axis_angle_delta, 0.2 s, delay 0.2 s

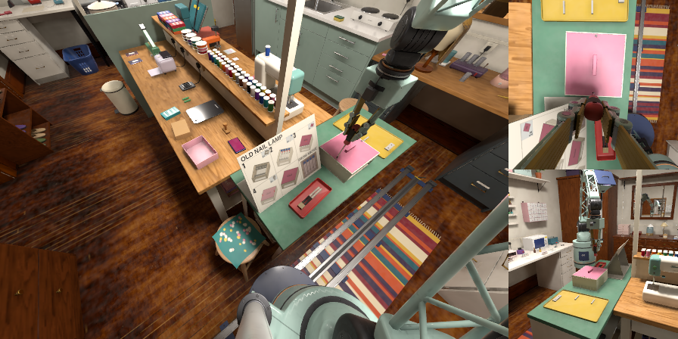R 684 147 1068, 0 -1 -100, -51 -86 1, 30. Base. Camera 41 245 1565, 48 27 -84, 50 -87 0

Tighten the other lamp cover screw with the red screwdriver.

position: 0.2 0.1 -0.2; rotation: 0.01 -0.01 -1.00 38.8; gripper: 0.0
base: 0.0 0.0 0.0
